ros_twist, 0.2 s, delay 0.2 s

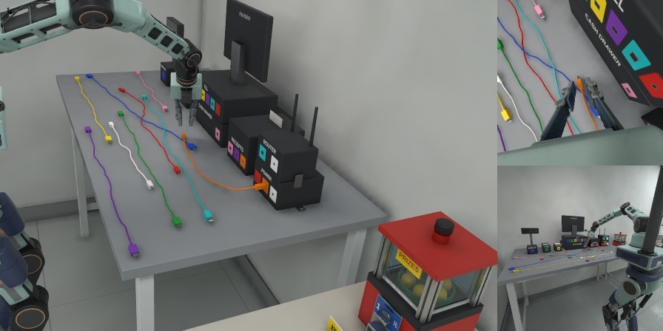R 633 95 925, 14 41 -90, 96 -30 1, 23. Base. Camera 154 -1349 1547, 40 79 -46, 91 -41 8

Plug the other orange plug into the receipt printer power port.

twist: {linear: {x: 0.001, y: 0.000, z: -0.006}, angular: {x: 0.00, y: 0.00, z: 0.00}}
gripper: {position: 0.023}
cmd_vel: {linear: {x: 0.000, y: 0.000}, angular: {z: 0.00}}
